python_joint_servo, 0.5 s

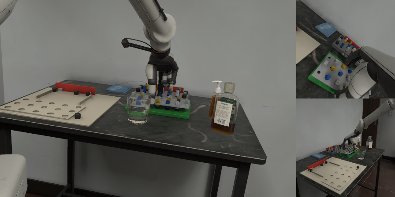R joints 42 45 76 15 29 -44, 675 -473 803, -2 -3 -100, 92 -39 0, 95, tips 21 8 177, 33 124 178, 9 125 178, -14 60 80, -31 60 73. Torso joints 428. Base. Camera -288 -203 1078, 93 -24 -27, -22 -97 9
arm.servo_j([0.726, 0.783, 1.321, 0.263, 0.511, -0.767])
arm.gripper.move(0.095)
arm.move_thumb(0.021, 0.008, 0.177)
arm.move_index(0.033, 0.124, 0.178)
arm.move_middle(0.009, 0.125, 0.178)
arm.move_ring(-0.014, 0.060, 0.080)
arm.move_little(-0.031, 0.060, 0.073)
torso.move(0.428)
base.move(0.000, 0.000, 0.000)

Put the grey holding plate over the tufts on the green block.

arm.servo_j([0.726, 0.787, 1.322, 0.270, 0.504, -0.772])
arm.gripper.move(0.080)
arm.move_thumb(0.021, 0.023, 0.176)
arm.move_index(0.033, 0.115, 0.178)
arm.move_middle(0.008, 0.119, 0.178)
arm.move_ring(-0.014, 0.061, 0.079)
